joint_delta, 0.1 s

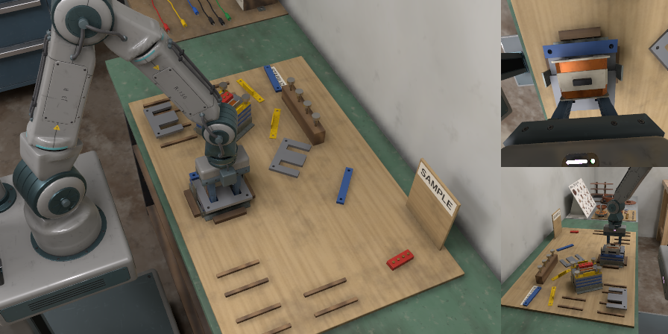R joints -17 18 -28 133 17 31 67, 412 -44 74, 0 0 -100, 100 -1 0, 46. Torso joints 457. Base. Camera 143 -849 1138, 25 61 -76, 92 -39 -1

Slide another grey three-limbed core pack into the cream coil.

R493490493498490512510507 B500500500
